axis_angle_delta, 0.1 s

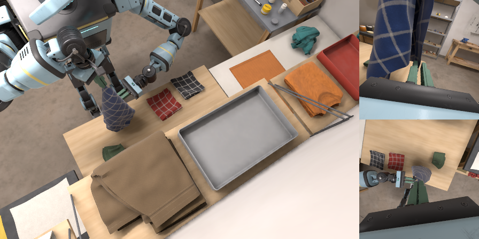R 443 -23 1190, 22 15 -96, 50 -87 -2, 2. L 391 19 915, 16 -98 -9, -99 -17 1, 9. Base. Camera 918 -84 1988, -25 27 -93, 53 84 10

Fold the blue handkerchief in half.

right position: 0.0 0.0 0.0; gripper: 0.0
left position: 0.2 0.0 0.0; gripper: 0.1
base: 0.0 0.0 0.0
